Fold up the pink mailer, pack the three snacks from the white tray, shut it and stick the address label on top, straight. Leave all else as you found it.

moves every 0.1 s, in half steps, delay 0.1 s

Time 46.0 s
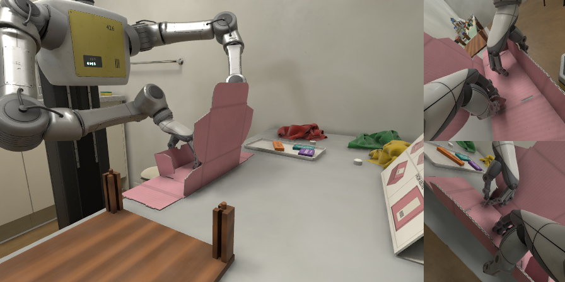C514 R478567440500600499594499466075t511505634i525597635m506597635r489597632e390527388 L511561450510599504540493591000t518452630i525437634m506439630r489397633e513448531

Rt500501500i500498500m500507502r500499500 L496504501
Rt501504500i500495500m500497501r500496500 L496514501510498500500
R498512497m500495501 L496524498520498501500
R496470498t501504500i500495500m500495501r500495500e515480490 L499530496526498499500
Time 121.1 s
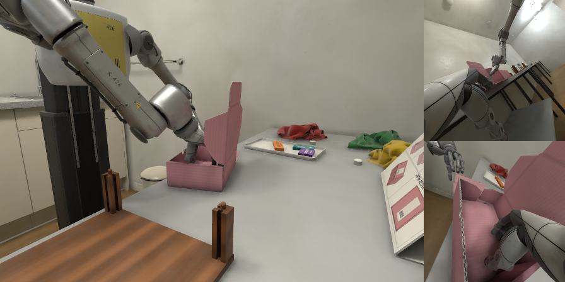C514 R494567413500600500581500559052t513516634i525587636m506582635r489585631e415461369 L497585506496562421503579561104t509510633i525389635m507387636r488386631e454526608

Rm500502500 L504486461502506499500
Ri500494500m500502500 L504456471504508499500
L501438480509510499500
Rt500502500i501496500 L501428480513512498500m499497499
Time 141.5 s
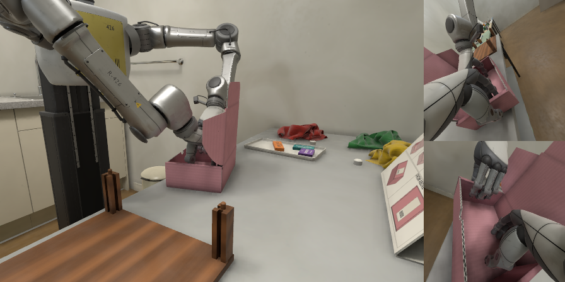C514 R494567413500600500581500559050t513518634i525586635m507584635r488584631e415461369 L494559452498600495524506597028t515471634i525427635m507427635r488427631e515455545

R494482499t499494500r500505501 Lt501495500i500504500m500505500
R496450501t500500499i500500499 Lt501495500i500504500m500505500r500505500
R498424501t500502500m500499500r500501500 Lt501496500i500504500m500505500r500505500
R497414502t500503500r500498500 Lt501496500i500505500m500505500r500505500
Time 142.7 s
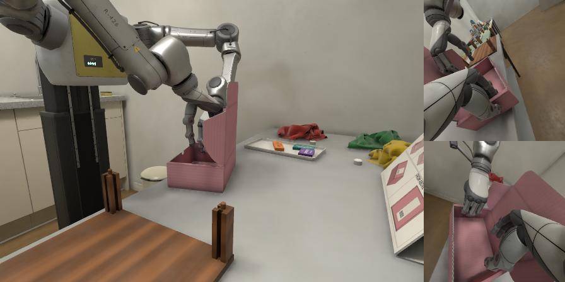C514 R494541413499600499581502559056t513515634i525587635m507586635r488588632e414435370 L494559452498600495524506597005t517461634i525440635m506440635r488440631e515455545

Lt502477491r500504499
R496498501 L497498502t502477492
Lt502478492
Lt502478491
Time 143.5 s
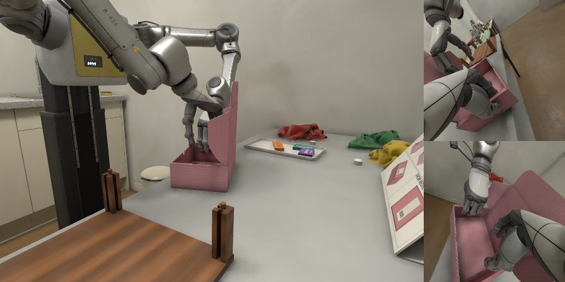C514 R493541413499600499581502559056t513515634i525587635m507586635r488588632e413435370 L494559452498600495524505597004t517460634i524439635m506440635r489441631e515455544

R412468453506504491500 L565496477500516500500t501478491r500503499e499536498
R391462437506510488500 L579496470500520500500t501478491e498550494
R394460430508518487500 L583498469500520500500t501478491
R414462424506534488500 L583500469500520500500t501478491
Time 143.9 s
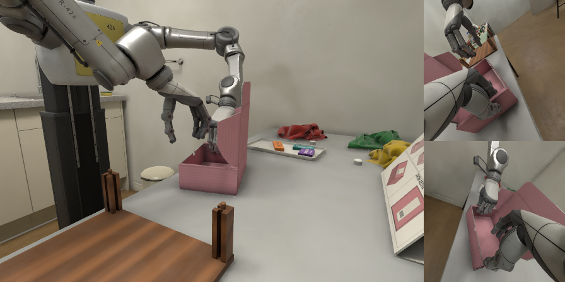C514 R476535403506600502584494555055t513515634i525587635m507586635r488588632e386434357 L508558447498600496536505593004t517460634i524439635m506440635r489441631e515462543

R435462419505550489500 L585498468499520498500t501478491
R453468421505558489500 L582498468499520498500t501478491
R464470423503560491500 L585498468500518500500t501478491
R470472424503560491500 L584498467500518500500t501478491
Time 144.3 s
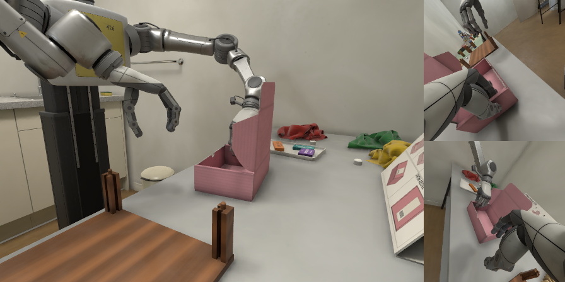C514 R464528386516599502596484521055t513515634i525587635m507586635r488588632e363433353 L526558441497600496549505587004t517460634i524439635m506440635r489441631e513471531

R474474433502556492500 L576500470499518498500t501478491
R481484458501536494500 L547498480501512497500t501478491
L517496493501504497500t500478491
R501496502497502499500 Lt500478491
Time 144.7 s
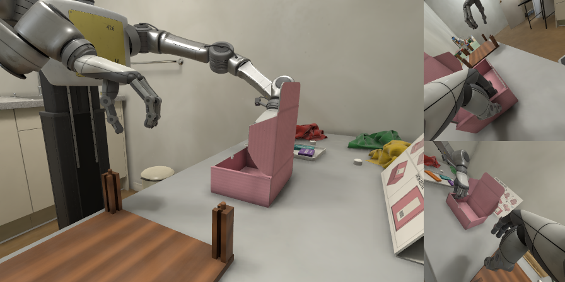C514 R460524374520598499597480489055t513515634i525587635m507586635r488588632e354433353 L538558435496600496558506581004t517460634i524439635m506440635r489441631e508479517

Lt500478492
R501498504 Lt500478492
Lt500478492
Lt500478491
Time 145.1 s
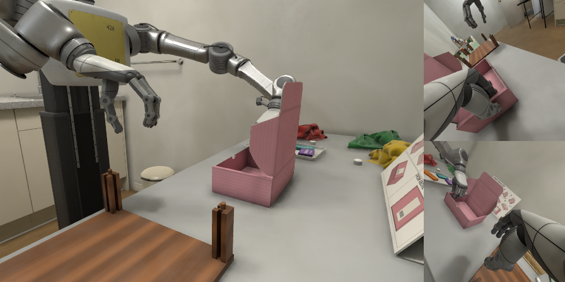C514 R460524374520598497597479489055t513515634i525587635m507586635r488588632e355433353 L539558435497600496558505581004t517460634i524439635m506440635r489441631e508478517

L496496505t500478491
R501496504 Lt500478491
Lt500478491
Lt500479491
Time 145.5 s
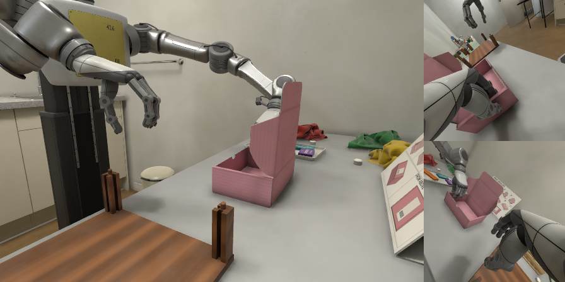C514 R460523374521598497597479489055t513515634i525587635m507586635r488588632e355433353 L539558435497600496558505581004t517460634i524439635m506440635r489441631e508478518

Lt500479491r500504498
Lt499479492
L498498504t500489496i500506498m500504498r500502499
L498500504t500499500i500499500m500499500r500499500
Lt500501500
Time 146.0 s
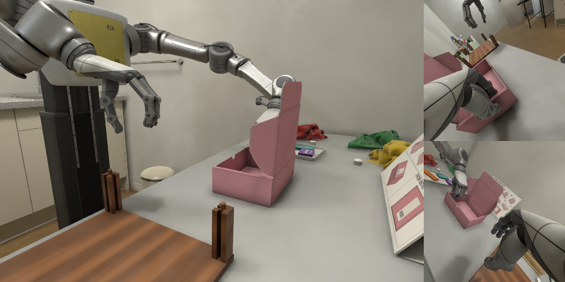C514 R460523374521598497597479489055t513515634i525587635m507586635r488588632e355433353 L539558435497600496558505581005t517461634i525439635m506440635r489441631e508478518

L498496504m500499500r500499500
L498494504i500499500m500499500r500499500
L498492504t500500499m500499500r500498500
L498468504t499504500i500495500m500495500r500495500e504476499
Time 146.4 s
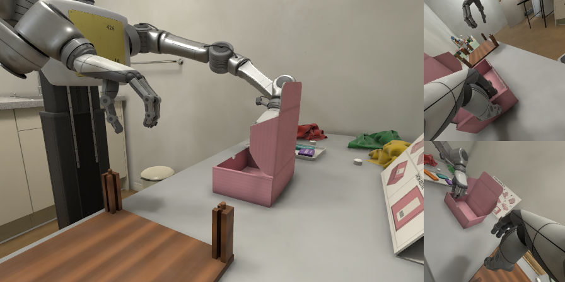C514 R460523374521598497597479489055t513515634i525587635m507586635r488588632e355433353 L539558435497600496558505581009t516462634i524437635m506438636r489439631e508478518

L498426504t499509500i500492500m500492500r500490500
L493404525500488500500t498510500i500489500m500489500r500490500
L485416559500470500500t498510500i500489500m500489500r500489500
L480436587501456502500t498510500i500489500m500489500r500488500
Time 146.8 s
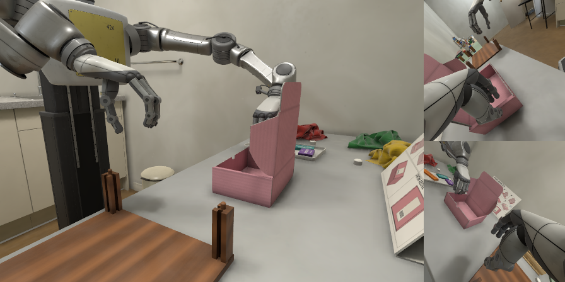C514 R460524374520598498597479489055t513515634i525587635m507586635r488588632e355433353 L538544438498600496553505585028t515472634i524426635m506428636r489429631e514460531

L480452598501450502500t498510500i500489500m500489500r500488500
R499498503 L487466598501446502500t498510500i500489500m500489500r500488500
L497476592501446502500t498511500i500490500m500490500r500489500
L506482586501446502500t498511500i500490500m500490500r500489500
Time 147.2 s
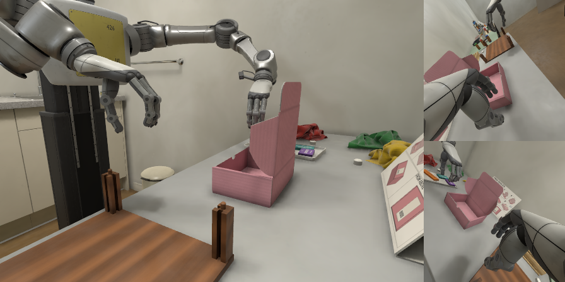C514 R460523374521598497597479489055t513515634i525587635m507586635r488588632e355433353 L535535458499600496518504598056t513484634i524412635m506413636r489413631e514444557

L511486583501446502500t498511500i500490500m500490500r500490500
L510490564501458502500t498510500i500489500m500489500r500490500
L505494533501480502500t498510499i500489500m500489499r500490500
Lt498510499m500489499r500490500
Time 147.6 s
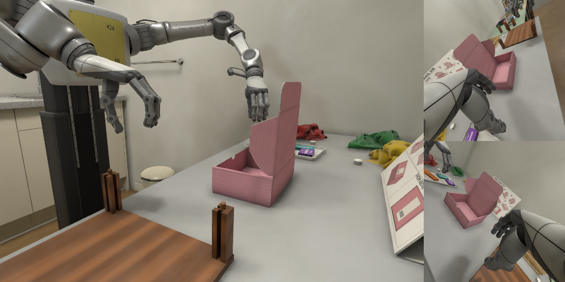C514 R460523374521598497597479489055t513515634i525587635m507586635r488588632e355433353 L537533471499600496486504599080t511497634i524400636m506401636r489401631e511436567

Li500495500r500493500
L497498499502500499500
L497498502
hold
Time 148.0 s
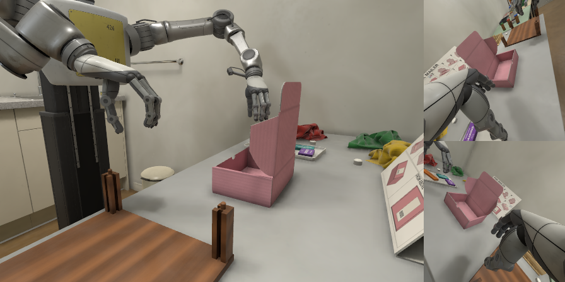C514 R460524374520598497597479489055t513515634i525587635m507586635r488588632e355433353 L537533472499600497484503599100t509507633i525391635m506391635r489391631e511435567

L498498501
L500496493494498499500
L502492479487494499500
L505490468480488499500
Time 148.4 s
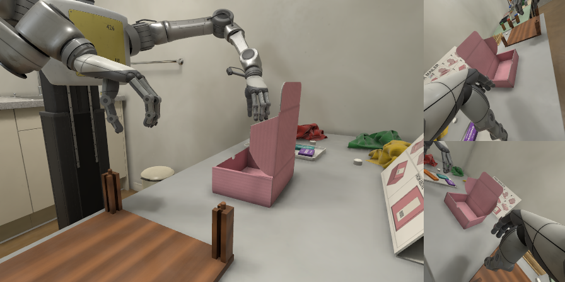C514 R460523374520598497597479489055t513515634i525587635m507586635r488588632e355433353 L537532471500600495483505598100t509507633i525391636m506391635r489390631e511437568

L511484463473482496500
L522480465469476497500
L535478476469468497500e498568536
L548482499473458496500e492574544
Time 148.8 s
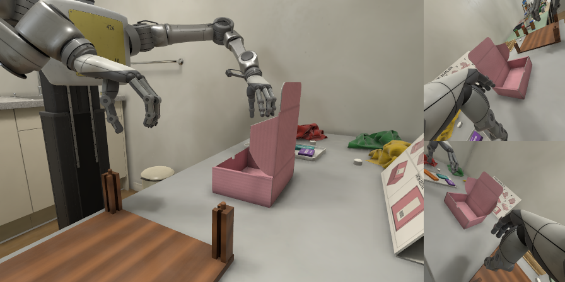C514 R460523374520598497597479489055t513515634i525587635m507586635r488588632e355433353 L541529463503597476469524592100t509507633i524391636m506391635r489390631e511447573

Re504500499 L557490526481452496500e486580553
L562500555489448498500e479584558
L561510582498446501500e473578560
L549524603507448507500e467572561
